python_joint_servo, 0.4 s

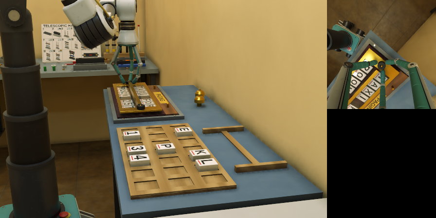R joints 28 2 -68 95 28 -103 72, 400 126 44, 0 0 -100, 100 1 0, 29, tips 0 -21 198, 18 10 198, -16 14 198. Torso joints 526. Base. Camera 26 -1263 360, 34 90 -29, 94 -35 0
arm.servo_j([0.497, 0.032, -1.190, 1.662, 0.486, -1.803, 1.255])
arm.gripper.move(0.029)
arm.move_thumb(0.000, -0.021, 0.198)
arm.move_index(0.018, 0.010, 0.198)
arm.move_middle(-0.016, 0.014, 0.198)
torso.move(0.526)
base.move(0.000, 0.000, 0.000)

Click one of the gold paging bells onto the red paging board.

arm.servo_j([0.540, 0.075, -1.158, 1.758, 0.550, -1.877, 1.153])
arm.gripper.move(0.043)
arm.move_thumb(0.000, -0.028, 0.199)
arm.move_index(0.024, 0.014, 0.199)
arm.move_middle(-0.023, 0.015, 0.199)
